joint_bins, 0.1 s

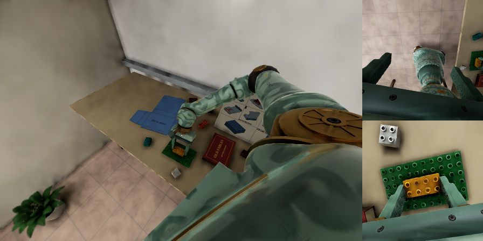R joints 80 62 -110 111 -107 59 -80, 359 -242 32, -12 33 -94, 94 33 0, 62. L joints 140 38 -112 94 161 -116 89, 468 204 440, 0 -1 -100, 0 -100 1, 110. Torso joints 320. Base. Head -41 49. Camera 130 -51 594, 50 -44 -75, -66 -75 0

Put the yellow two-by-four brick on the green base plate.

126 127 128 126 128 127 128 122 128 128 128 128 128 128 128 255 128 128 128 128 128 128
